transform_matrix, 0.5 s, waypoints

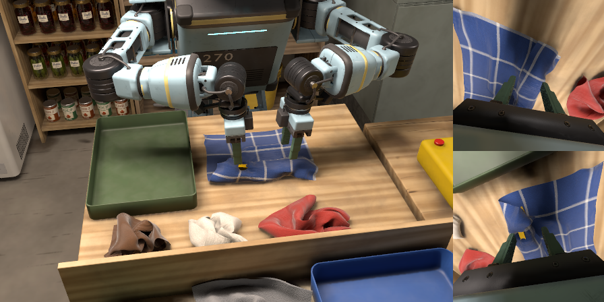R 494 -52 69, 1 7 -100, -99 11 0, 53. L 497 85 71, -1 -9 -100, 99 10 -2, 52. Base. Camera 1441 -201 832, -78 10 -62, 14 99 -1
right matrix: -0.107 -0.994 0.007 0.494 -0.992 0.108 0.072 -0.052 -0.072 0.001 -0.997 0.069; gripper: 0.053
left matrix: -0.102 0.995 -0.008 0.497 0.991 0.101 -0.089 0.085 -0.088 -0.017 -0.996 0.071; gripper: 0.052
base: 0.000 0.000 0.000

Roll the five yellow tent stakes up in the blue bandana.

right matrix: -0.438 -0.899 -0.015 0.456 -0.899 0.438 0.019 -0.068 -0.010 0.022 -1.000 0.073; gripper: 0.044
left matrix: -0.433 0.901 -0.024 0.457 0.901 0.433 -0.034 0.106 -0.020 -0.037 -0.999 0.075; gripper: 0.043
